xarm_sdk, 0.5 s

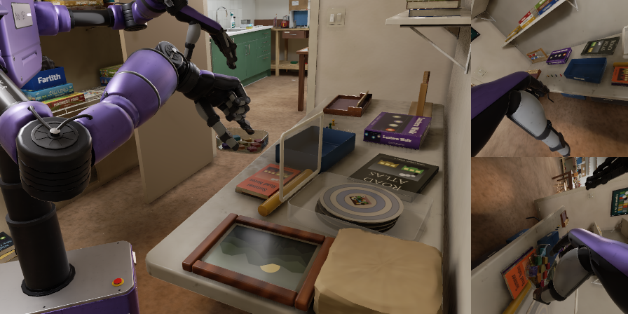R 755 -351 183, 49 -40 -77, 61 79 -2, 85, tips 26 7 218, 27 157 220, 11 79 110, -17 76 98, -38 74 89. L 763 76 344, 0 0 -100, -100 0 0, 168, tips 26 19 216, 37 -182 218, 7 -183 219, -22 -184 213, -49 -181 180. Camera 417 -1417 575, 26 88 -39, 95 -30 -4
right.set_servo_cartesian([755.5, -350.7, 182.9, -178.7, 39.4, 143.1])
right.set_gripper_position(432)
right.move_thumb(26.3, 6.6, 218.1)
right.move_index(26.6, 156.9, 219.7)
right.move_middle(11.0, 79.2, 109.7)
right.move_ring(-17.3, 75.5, 97.8)
right.move_little(-38.4, 73.6, 88.9)
left.set_servo_cartesian([763.2, 75.8, 343.7, -179.9, 0.0, -89.9])
left.set_gripper_position(850)
left.move_thumb(26.4, 18.7, 216.2)
left.move_index(36.8, -182.5, 218.3)
left.move_middle(7.0, -183.1, 219.2)
left.move_ring(-21.9, -183.9, 212.8)
left.move_little(-49.1, -180.8, 180.0)

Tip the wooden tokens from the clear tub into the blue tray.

right.set_servo_cartesian([873.6, -301.3, 183.7, -180.8, 39.1, 141.7])
right.set_gripper_position(353)
right.move_thumb(26.4, 23.1, 218.3)
right.move_index(27.2, 141.1, 220.1)
right.move_middle(11.0, 79.3, 109.7)
right.move_ring(-17.6, 76.0, 97.2)
right.move_little(-37.6, 73.6, 89.0)
left.set_servo_cartesian([763.2, 75.7, 343.7, -180.0, 0.0, -90.0])
